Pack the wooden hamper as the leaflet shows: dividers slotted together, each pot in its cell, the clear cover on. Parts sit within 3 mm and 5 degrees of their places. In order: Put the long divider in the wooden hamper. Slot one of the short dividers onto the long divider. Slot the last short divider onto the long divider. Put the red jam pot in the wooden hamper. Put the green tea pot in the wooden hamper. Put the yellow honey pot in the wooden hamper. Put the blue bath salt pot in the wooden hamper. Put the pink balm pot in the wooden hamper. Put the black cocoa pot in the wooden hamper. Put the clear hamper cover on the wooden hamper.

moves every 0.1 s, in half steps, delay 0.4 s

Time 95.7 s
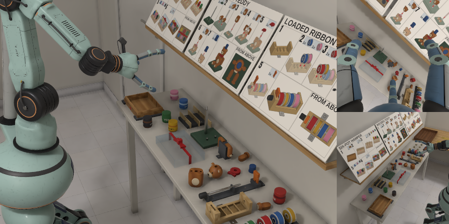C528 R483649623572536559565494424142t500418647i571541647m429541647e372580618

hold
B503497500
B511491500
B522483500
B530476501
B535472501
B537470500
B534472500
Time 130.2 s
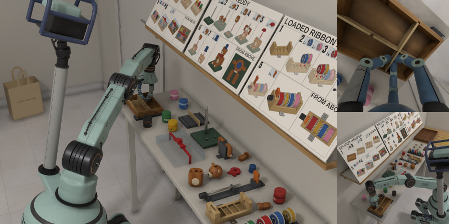C528 R474747754490599493458503591009t500486646i512507646m493506644e450694678

R503476500500502500500m487504505
R510474493508506494500i500500501m490503504
R514478485519512488500i499499500m496501502
R518478477524516485500i498499500m501499501
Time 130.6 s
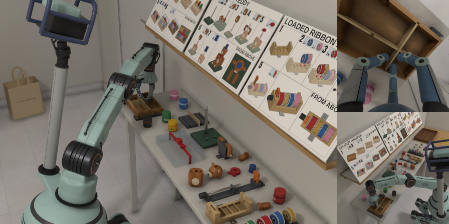C528 R474745754490599493458502591024t500481646i518510646m483510645e450694678

R525482469531524482500m507497498
R536486458538534481500m508497498
R551488442532544486500i499500500m506498498
R564492435522552496500
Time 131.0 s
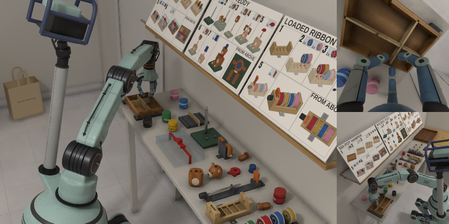C528 R477740752496600503464496593030t500481646i518510647m474513649e450682671

R572496432517558502500
R574496428512558506500m501500500
R575498427510558507500
R576498428512560509500
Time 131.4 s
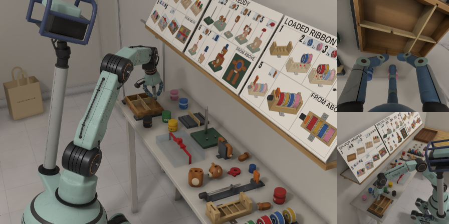C528 R486738743512596525490476597023t500481646i517510647m482510647e449661650

R575500430512560509500
R576500428510560507500
R577502426510560507500
R575504430512558506500
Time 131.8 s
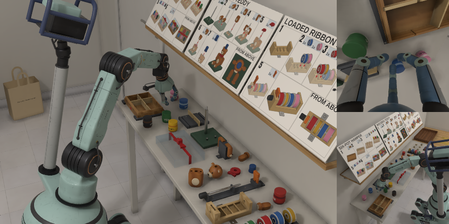C528 R505737725519594528540466585022t500481646i517510647m483510647e451653636

R566504438509550508500
R556504451506540508500
R542510466502528503500
R527514483500516503500
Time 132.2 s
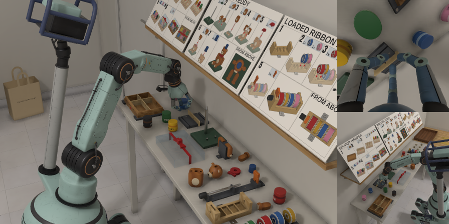C528 R520737711525593527571463560022t500481646i517510647m483510647e452652631

R512510493
R504504499500502500500
R500498500
hold
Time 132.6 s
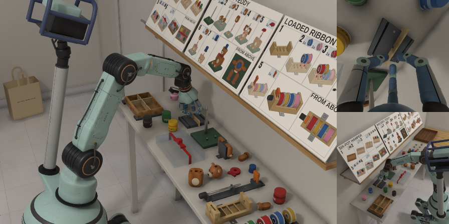C528 R531739701527593524586465537022t500481646i517510647m483510647e455652629

R500500500
hold
R506506501495500506500
R513516500486500515500
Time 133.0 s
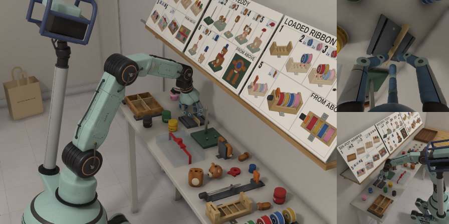C528 R532740701527593523587466535022t500481646i517510647m483510647e456653629

R517524502479500523500
R515524504476502528500
R511522502477502527500
R507520502481500524500
R503512500486500515500
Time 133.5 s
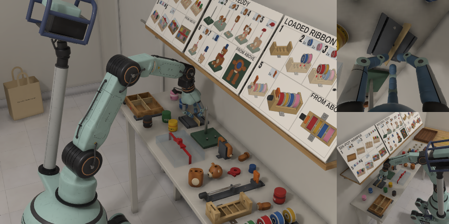C528 R533741701522596519589472537022t500481646i517510647m483510647e459656632

R503506500495500506500
hold
R500500500
Rt500501500i499499500m501499500
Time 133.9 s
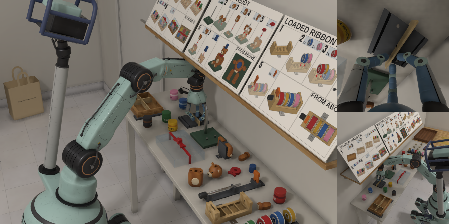C528 R535746701501600501592498539022t500481646i517510647m483510647e471670643

Rt500505500i495497500m504498500
hold
Rt500505500i495497500m504498500
Rt500505500i495497500m504497500
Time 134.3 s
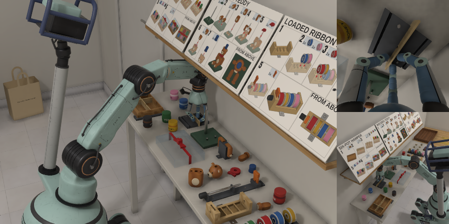C528 R535747701500600500592500539022t500481646i516510647m483510647e472671644

Rt500505500i495497500m504497500
Rt500505500i495497500m505497500
Rt500499500i500499500m505497500
Ri501500499m505497499
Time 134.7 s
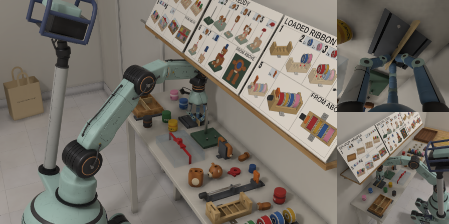C528 R535747701500600500592500539012t500487646i512507647m487508647e471671644

Rt500502499i498498499
Rt500514493i485491491m511493492
Rt500523488i475485483m521487484
Rt500526483i471482475m526483476
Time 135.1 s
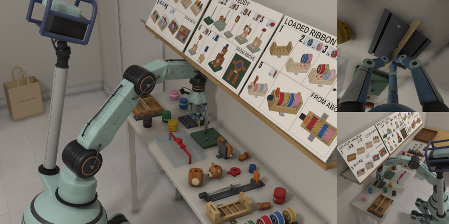C528 R535747701500600500592500539006t500488647i509506648m492506648e471671644

R501490502498498501500t500525484m527483476
R504476505497494500500
R505472516493480500500
R505472531486458501500
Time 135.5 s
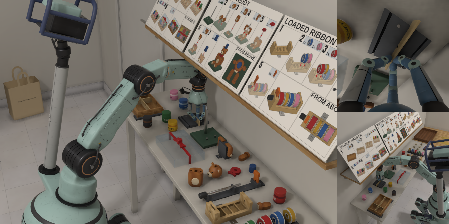C528 R535747701500600500592500539000t500490646i505504646m494504646e471671644

R498480541483444500500
R485486544483440498500
R471490539484440495500t500524485
R460496537486440491500
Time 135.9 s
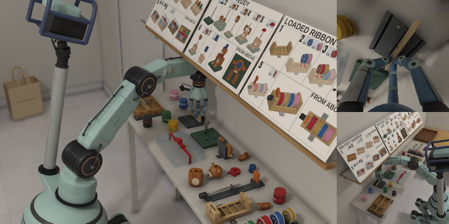C528 R536742703500600496587502549000t500490646i505504646m494504646e472673646

R449500535489438488500
R439500533492440489500
R434496529500440487500
R431494524512442489500
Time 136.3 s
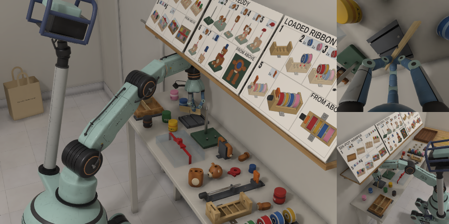C528 R531739713509598484552509585000t500491646i505504646m494504646e469680656

R432486516525444494500
R436478511533448498500
R431468511531450505500
R425462516519448508500
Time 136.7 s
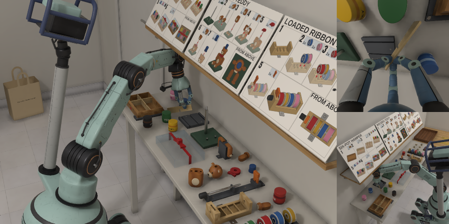C528 R519739719524597489515507599000t500491646i505504646m494504646e461670654

R418468531510454510500
R416482548508472511500
R425496556508486521500
R438508554505494534500
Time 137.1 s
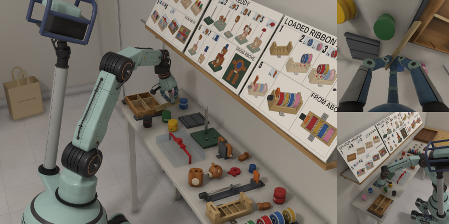C528 R504733723523596519475487596000t500491646i505504646m494504646e451654638

R458516544502496536500
R475520531501498532500
R489516516500498520500
R496508505500500510500
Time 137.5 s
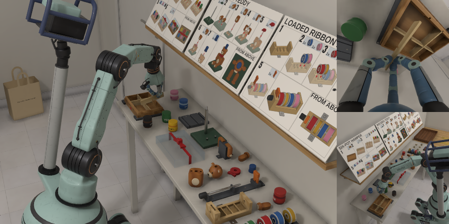C528 R486730733507596528459478588000t500491646i505504646m494504646e447652637

R498502501501500504500
hold
hold
R501502502
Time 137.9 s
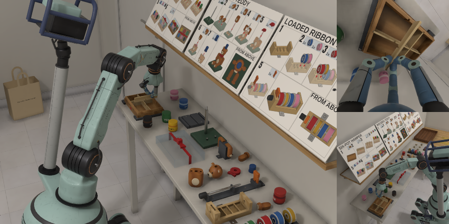C528 R481734738489595528462470588000t500491646i505504646m494504646e451658644

R501508502499498498500
R502512499497498500500
R500512500497498500500
R500510500
R500510500
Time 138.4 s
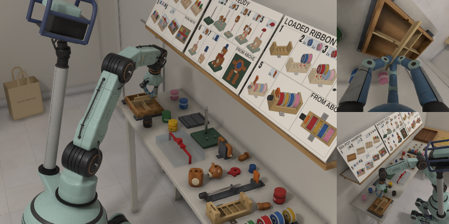C528 R481734739488595528462469587000t500491646i505504646m494504646e451658644

R500510500
R500510500499500498500
R500510500497500500500
R500508500497500500500
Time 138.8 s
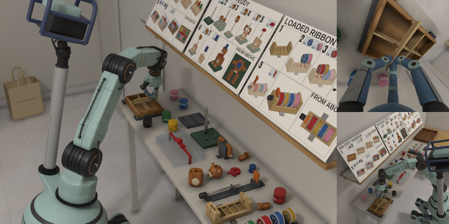C528 R481736739488596526461471587000t500491646i505504646m494504646e452659646

R500506500497500500500
R500504500496500498500
R500502500496500498500
R500502500493500498500
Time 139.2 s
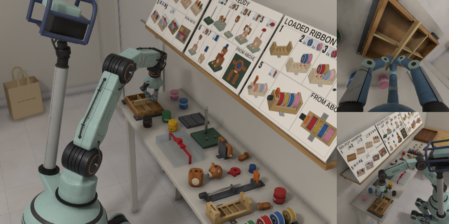C528 R481738738488596525461472588000t500491646i505504646m494504646e452659646

R498502501489500496500
R495502504485500494500
R495504504484500492500
R499502506485500494500
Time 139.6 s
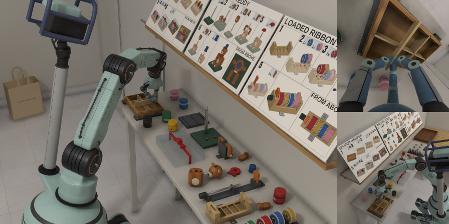C528 R481739738489597523460475588000t500491646i505504646m494504646e452660647

R502502506486500495500
R502502506488500494500
R499504506488500494500
R498506504489500496500
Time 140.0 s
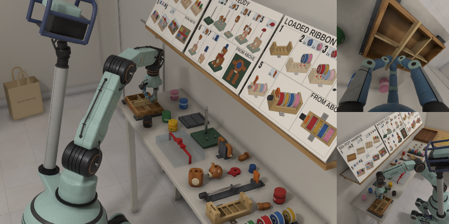C528 R480740739493599513460485590000t500491646i505505646m495505646e451663652

R497506502490500497500
hold
hold
hold
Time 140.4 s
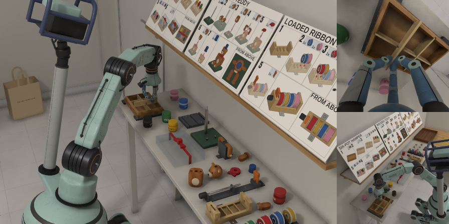C528 R480740740498600504459496591000t500491646i505505646m495504646e451667657

R500510500499500498500
R501518502496500498500
R501522502
R500522500
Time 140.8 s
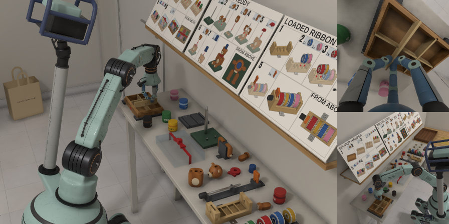C528 R480741740499600499459500591000t500491646i505505646m494504646e451669659

R500518500
R500510500
R500504500
hold
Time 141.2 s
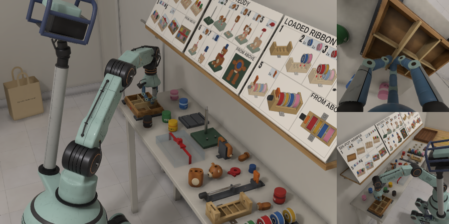C528 R480745740500600498459502591000t500491646i505505646m495504646e451671661

hold
Rt500513493i485490490m515491490
Rt500501500i499500500m501500500
Rt500498500i502501500m498501500
Rt500496499i503502499m497502499
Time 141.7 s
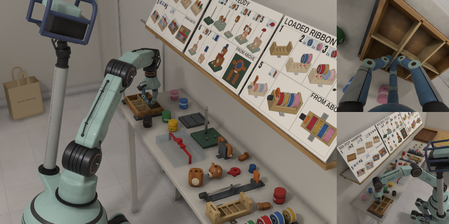C528 R480747740500600498459502591000t500491646i505505646m494504646e451671661

R500502500t500491499i509504499m492504499
Rt500490499i509503500m492503500
Rt500495500i508503501m492503501
Ri506502501m492503502
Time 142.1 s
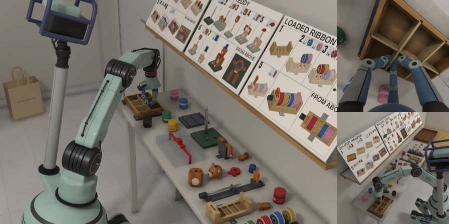C528 R480747740500600498459502591004t500488647i506506647m492506647e451671661

R500498500t500502500m492502502
R500492500t500501501i506501502m491503503
R500486500i506501502
R500482500m494502502
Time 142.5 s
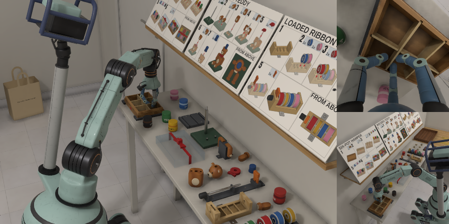C528 R480747740500600498459502591017t500479646i513509645m488508645e451671661

R500486500i499500500m498500501
Rm502499500
R500498500m504499499
Rm504499499
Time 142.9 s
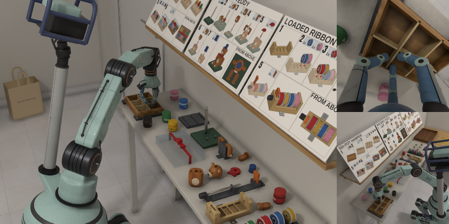C528 R480744740500600498459502591026t500481647i519510647m480511648e451670661

hold
R504494495502502499500t500489500i510505500m491505500
R508486484505504496500t500485500i513507500m488507500
R518476467512510493500
